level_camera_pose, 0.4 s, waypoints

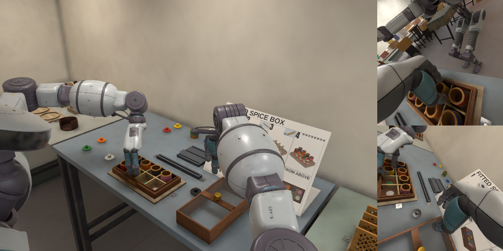R 90 567 891, 0 100 1, -7 -1 100, 52, tips 21 22 154, 34 94 155, 9 94 155. L -212 651 992, 1 100 -1, -8 1 100, 37, tips 21 -29 153, 30 -86 155, 6 -87 155. Base. Camera 1511, 0 43 90, 100 -1 0
R522642473500600501493499600052t500500500i500500500m500500500 L447663498501600499492501600037t500500500i500500500m500500500 B500500500

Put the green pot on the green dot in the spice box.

L447660498501600499493501600052t500506500i500492500m500493500
